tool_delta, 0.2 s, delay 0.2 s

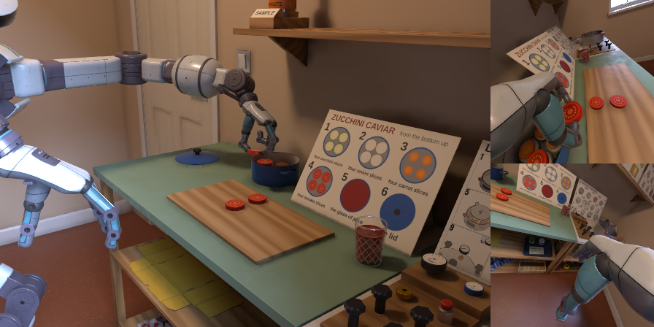R -301 356 686, 0 100 0, 100 0 9, 119, tips 21 -14 152, 30 130 154, 6 130 155. L 34 416 1361, -13 95 -28, -80 6 59, 31, tips 23 -22 137, 24 -94 140, 9 -55 84. Base. Camera 543, 0 32 95, 100 0 0

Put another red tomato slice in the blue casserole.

R500500500500500500500 L416507493500512516498t500499500i500502500m500500500
